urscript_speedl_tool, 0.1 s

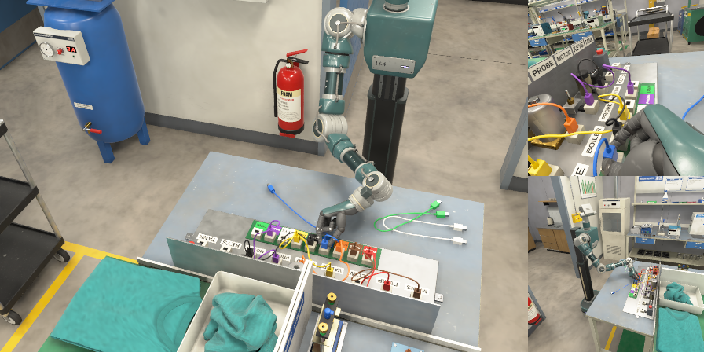R 124 1153 946, -28 70 -66, -93 -2 37, 3, tips 18 35 123, 17 61 125, 6 45 63, -10 43 56, -22 42 51. Base. Camera 2003, -4 68 73, 100 5 0

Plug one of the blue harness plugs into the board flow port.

speedl(in_tool([0.022, -0.002, -0.015, 0.00, -0.03, 0.00]), a=5)
rq_move(255)
set_thumb([0.000, 0.000, 0.000])
set_index([0.000, 0.000, 0.000])
set_middle([0.000, 0.000, 0.000])
set_ring([0.000, 0.000, 0.000])
set_little([0.000, 0.000, 0.000])
set_base([0.000, 0.000, 0.00])
